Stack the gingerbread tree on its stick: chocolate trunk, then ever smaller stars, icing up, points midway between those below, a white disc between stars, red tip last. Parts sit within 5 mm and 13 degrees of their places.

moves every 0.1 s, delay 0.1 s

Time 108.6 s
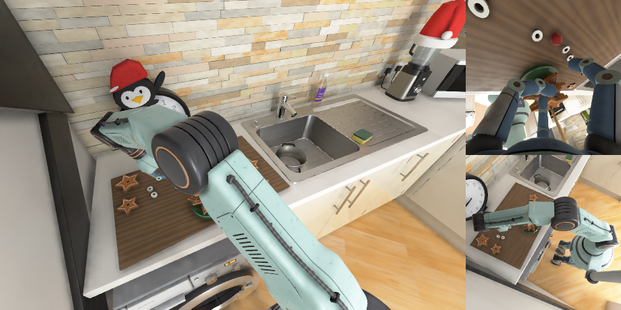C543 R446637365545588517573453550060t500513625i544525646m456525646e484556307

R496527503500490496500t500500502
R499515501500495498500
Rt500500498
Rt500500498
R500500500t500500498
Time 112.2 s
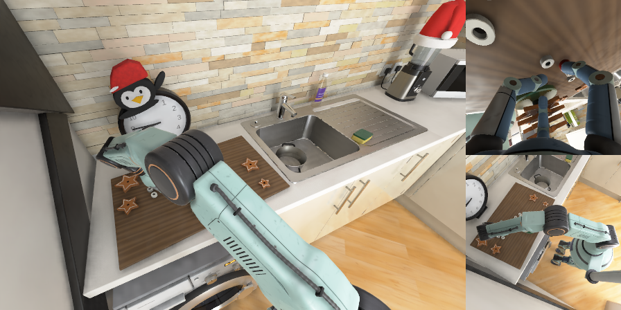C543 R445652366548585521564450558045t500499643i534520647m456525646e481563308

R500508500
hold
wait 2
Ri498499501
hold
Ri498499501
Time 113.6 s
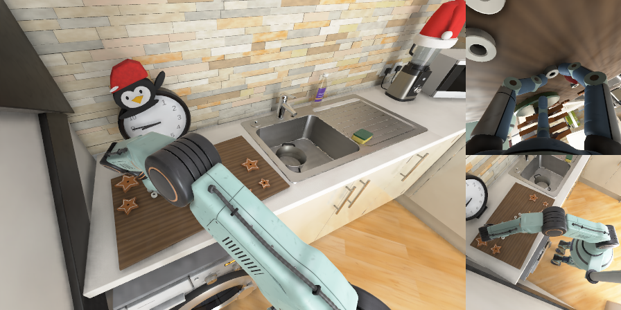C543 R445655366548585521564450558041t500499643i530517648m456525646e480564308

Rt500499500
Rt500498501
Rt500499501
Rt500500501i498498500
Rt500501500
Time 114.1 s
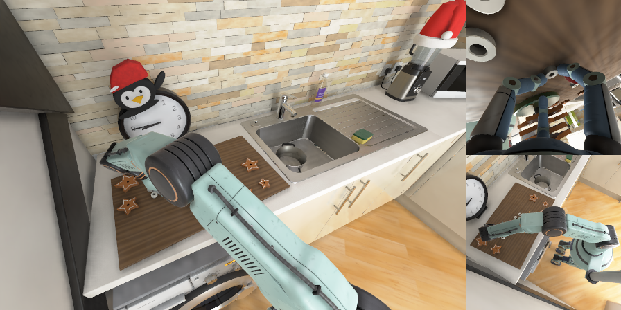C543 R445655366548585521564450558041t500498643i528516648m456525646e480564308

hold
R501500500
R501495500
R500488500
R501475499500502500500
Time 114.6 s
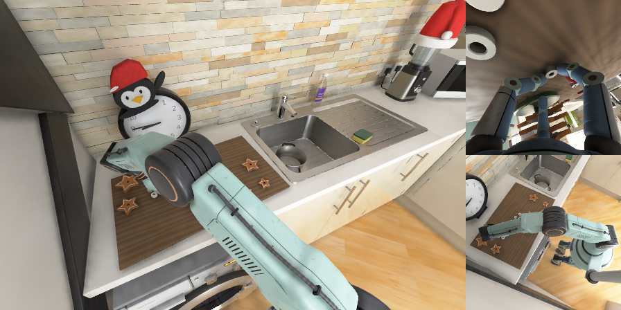C543 R445653366548585521564450558040t500498644i528516648m456525646e481562308

R503462498500506500500
R505453497500510500500
R507447497500514499500t500499500
R508446496500516499500
R509447496500517500500
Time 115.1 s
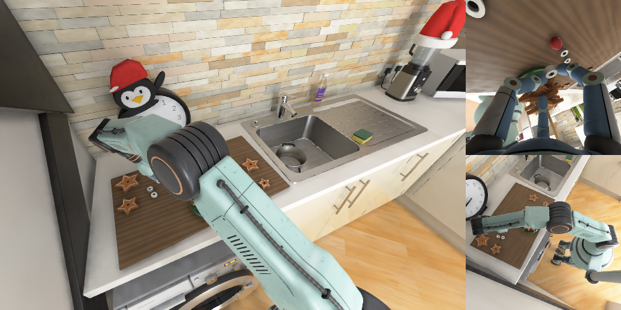C543 R447633365550585515572450548040t500498644i528516648m456525646e484556307

R513449494500518500500
R517452491499518499500
R524459488499519499500
R531468484500519499500
R538479480500518499500
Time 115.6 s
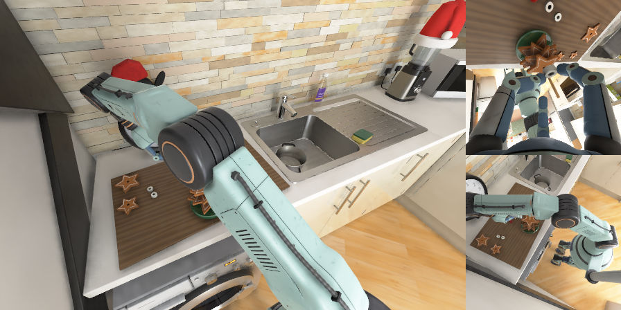C543 R457605360552586495585450519041t500497644i528516648m456525646e494545306

R541487478500518499500
R536495481500515500500
R527499486499510500500
R514501493499505499500
hold
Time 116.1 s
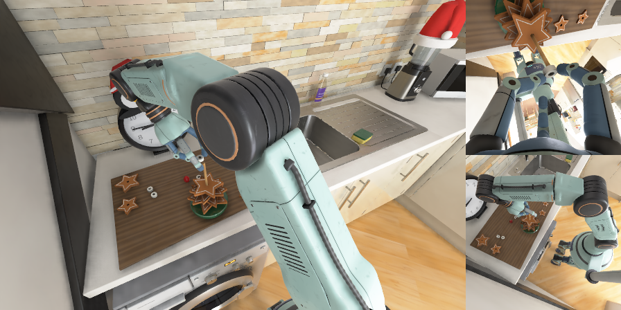C543 R475600350549585482586450497041t500497644i528516648m456525646e506532301

R500500500500500500500
R500500500
hold
hold
R500501500
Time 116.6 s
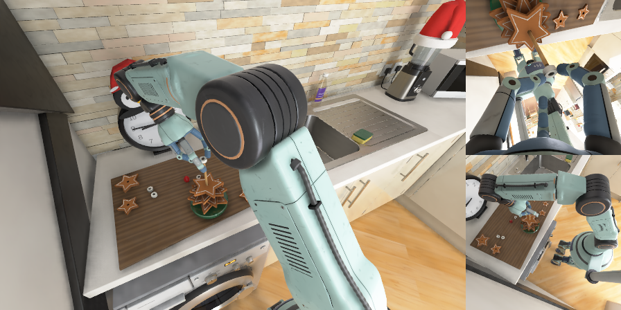C543 R476600350549585482586449496041t500497644i528516648m456525646e506532301

R501502499
R501504499
R500506500
R499508501
R500510500
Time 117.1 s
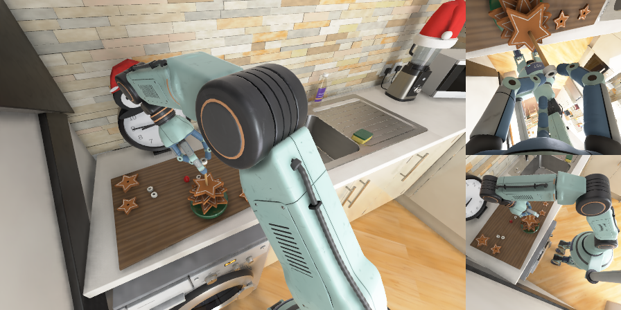C543 R476602350549585482586449496041t500497644i528516648m456525646e506533301

R500516500
R500522500
R500531500
R500537500
R500537500
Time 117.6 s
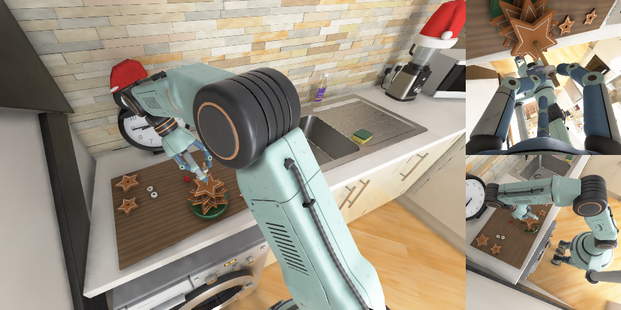C543 R476614349549585482586449496041t500497644i528516648m456525646e504535303

R500533500
R500524500
R500515500
R500508500
hold
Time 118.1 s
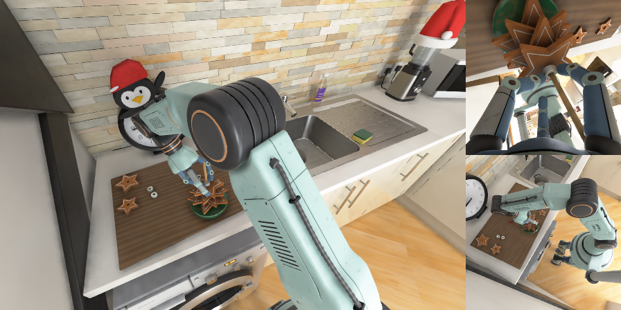C543 R476627349549585482586449496041t500497644i528516648m456525646e502538305

hold
Rt500502499i503502500
Rt500503499i504502501
Ri504502501
Rt500501500i504502501
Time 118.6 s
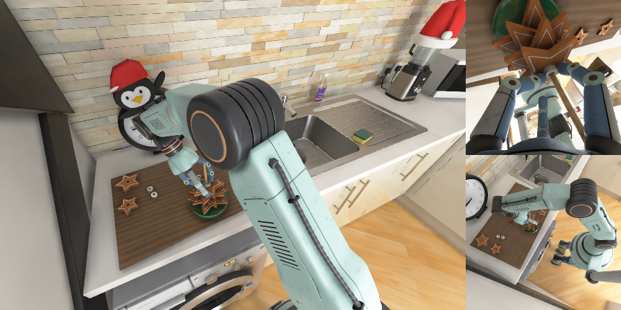C543 R476628349549585482586449496042t500499643i531517648m456525646e502538305

Rt500499500i503502500
Rt500498501
Rt500497502i502502500
Rt500499500i503502500
Rt500501499
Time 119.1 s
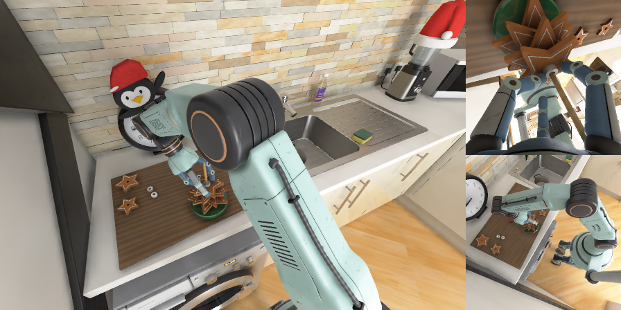C543 R476628349549585482586449496046t500497644i534520649m456525646e502538305

hold
Ri502501499
hold
hold
R497491503t500501499i506504499
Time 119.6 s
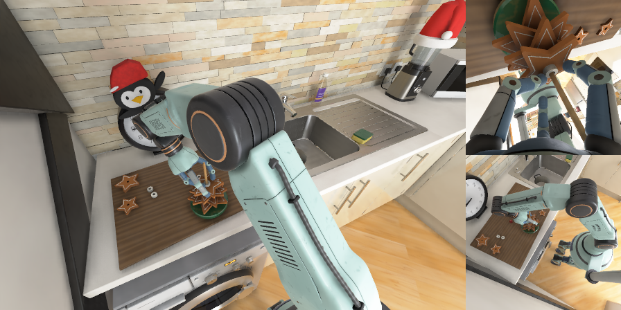C543 R476628349549585482586449496047t500498643i537521648m456525646e502538305

R491484508
R482486513500498500500i505503499
R474492517500494501500
R474499514499488501500i502501499
R479504507499484502500
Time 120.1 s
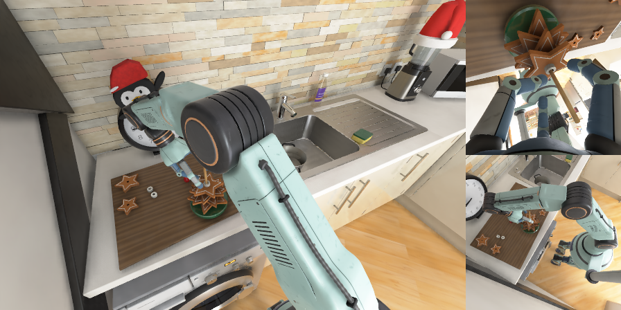C543 R467622355549586485587450502051t500499642i543525647m456525646e497544308

R483507503499482502500
R483507503499482502500
R482508503499481502500
R481508503499481503500
R481508503499482503500
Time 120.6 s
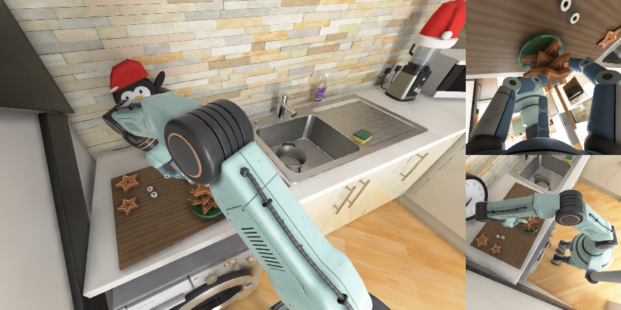C543 R457626358549587500582453532052t500499642i544525646m456525646e492547306

R482507503499482503500
R482506503499482502500
R482506503499481502500
R481507503499481503500
R482507504499482503500
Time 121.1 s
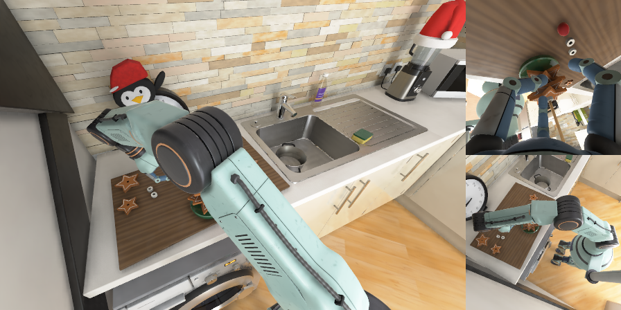C543 R447630360543589514568458560052t500499642i544526646m456525646e488548303

R482507504499482502500
R482507503499482502500
R482506503499482503500
R482506504499481503500
R482507504499481503500
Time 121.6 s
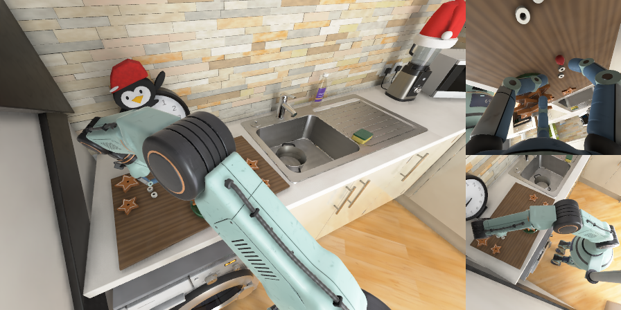C543 R436634362533591525545462581052t500499642i544526646m456525646e486549302

R482507503499482503500
R482506503499482502500
R482507503499481502500
R482507504499481503500
R482507504498481503500
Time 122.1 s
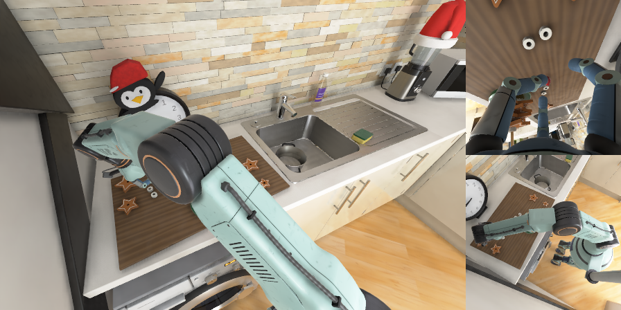C543 R426637364519593532516465592052t500499642i544526646m456525646e485550301

R482507504498482503500
R482507504499482503500
R482506504499482502500
R482506504499481502500
R482507504499482503500
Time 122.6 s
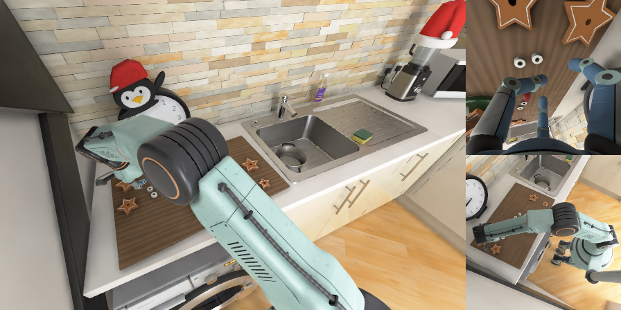C543 R416641366504594533484467593052t500499642i544526646m456525646e483553302

R482507505499481503500
R482507504499481503500
R482506504499482503500
R482507504498482503500
R482507504498482502500
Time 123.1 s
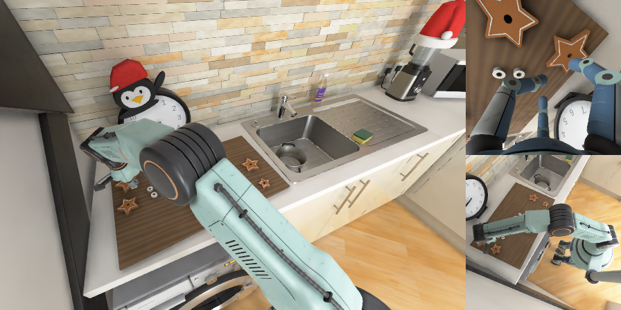C543 R405645368488595530454468583052t500499642i544526646m456525646e482557305

R483506505499482502500
R484506504499483503500
R490504502499489502500
R496501501
hold
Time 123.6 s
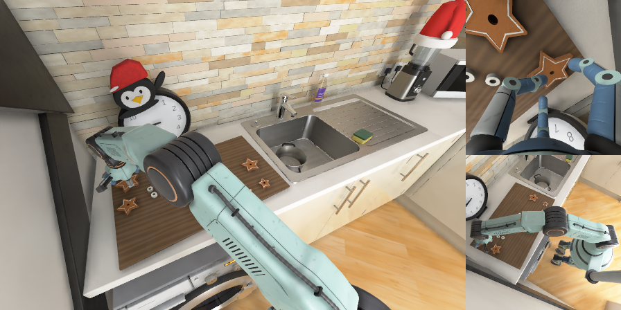C543 R398648369478595523435468569052t500499642i544526646m456525646e480563308

hold
Rt500508494
Rt500511492
hold
hold
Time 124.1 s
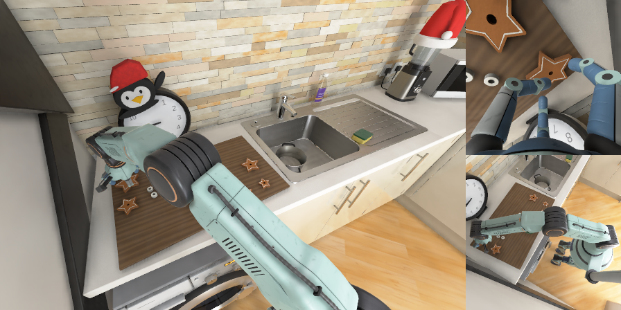C543 R397647370478595523435468569056t500507636i544526646m456525646e480563308

hold
Rt500500499
Rt500500497
Rt500500498
hold
Rt500500498
Rt500501497
hold
R500502500t500502497
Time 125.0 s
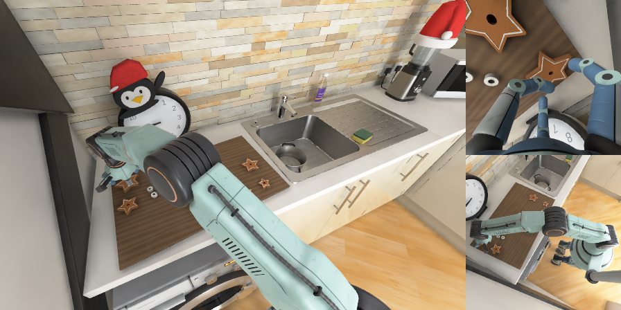C543 R397647370478595523435468569059t500511629i544526646m456525646e480563308

R501510499t500502496
R502517499
R501518499
R500514499
R500507500
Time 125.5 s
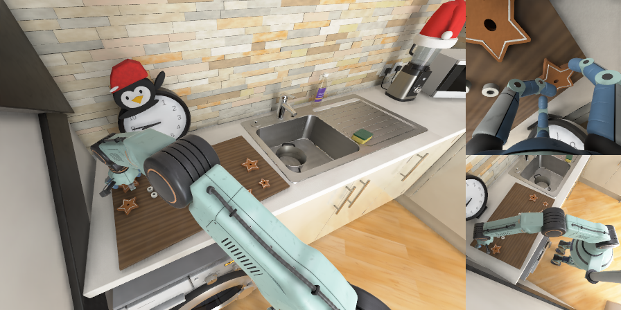C543 R398655369478595523435468569060t500513625i544526646m456525646e479565308

Rt500500501
hold
Rt500500501
Rt500500501i492495500m508496500
Ri490494501m511495501
Rt500500498i490494501m511495501
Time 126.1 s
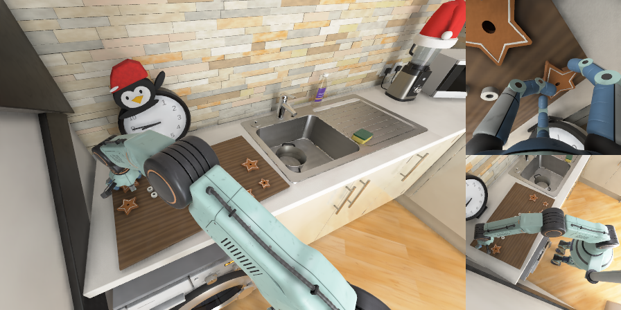C543 R398655369478595523435468569052t500513627i539522647m461522647e479565308

Ri490494501m510494501
Ri490494500m510494500
Rt500500498i489494499m511493499
R500501499500501500500t500500499i488493498m512493498
Ri488495498
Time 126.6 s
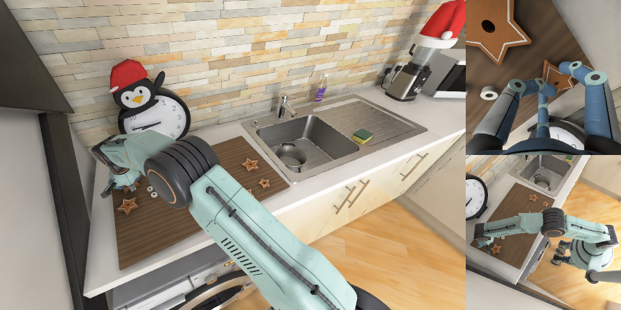C543 R398655369478595524436467569040t500513624i532517648m468517648e479565308

R501502499500500500500m511495498
R501502500i489497498
Rt500500501
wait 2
R500497499
R502490499
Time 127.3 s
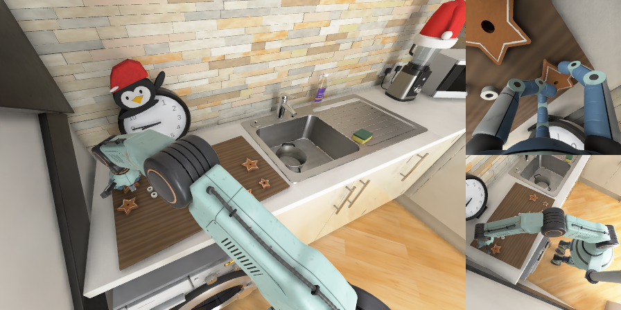C543 R398654369478594524436467569039t500513625i531516648m469516648e480564308

R507478499500498500500
R516469497500494500500
R528465495500490500500
R539466493499487500500
R544467492499486500500
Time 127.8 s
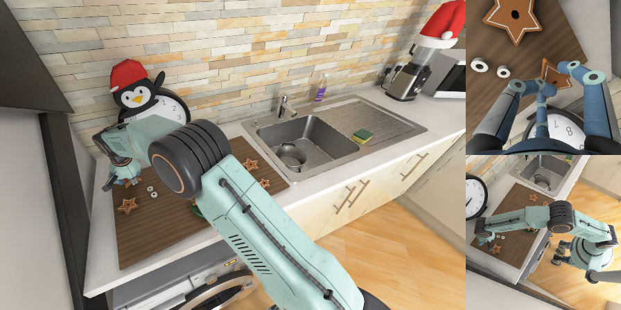C543 R405642368476594522430467563038t500513625i531515648m469514648e487553306

R544467493500485500500
R543466492500485499500
R543467492499485499500
R543468493499485499500
R543467493499485500500
